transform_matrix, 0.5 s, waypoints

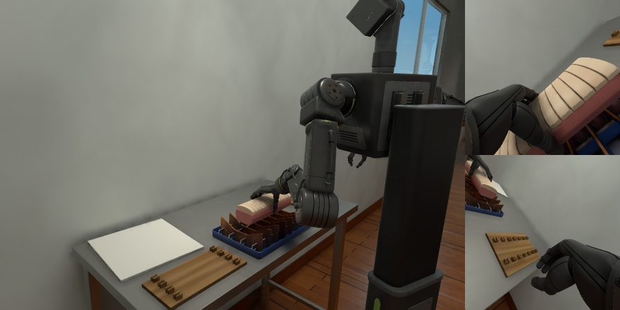R 437 -370 191, 18 19 -97, 68 68 26, 15, tips 13 26 105, 18 54 105, 4 53 105, -11 54 102, -24 55 91. L 340 207 114, 23 10 -97, -91 -32 -25, 79, tips 13 6 104, 17 -86 105, 4 -84 106, -10 -84 103, -23 -88 85. Base. Camera -605 834 572, 87 -44 -23, -45 -89 2
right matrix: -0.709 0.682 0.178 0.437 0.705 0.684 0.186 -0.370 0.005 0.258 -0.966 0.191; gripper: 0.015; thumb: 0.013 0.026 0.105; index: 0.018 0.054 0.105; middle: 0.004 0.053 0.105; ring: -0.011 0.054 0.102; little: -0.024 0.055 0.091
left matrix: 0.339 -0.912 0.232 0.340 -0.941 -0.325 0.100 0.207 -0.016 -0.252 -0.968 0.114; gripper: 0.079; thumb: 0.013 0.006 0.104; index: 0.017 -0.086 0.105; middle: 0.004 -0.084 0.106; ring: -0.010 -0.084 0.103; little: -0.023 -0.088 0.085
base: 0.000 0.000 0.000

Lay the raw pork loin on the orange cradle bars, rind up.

right matrix: -0.709 0.682 0.179 0.437 0.705 0.685 0.185 -0.370 0.004 0.258 -0.966 0.191; thumb: 0.013 0.025 0.105
left matrix: 0.339 -0.912 0.232 0.339 -0.941 -0.324 0.101 0.207 -0.017 -0.252 -0.967 0.090; gripper: 0.064; thumb: 0.013 -0.039 0.102; index: 0.017 -0.070 0.108; middle: 0.004 -0.071 0.105; ring: -0.010 -0.078 0.104; little: -0.024 -0.089 0.085
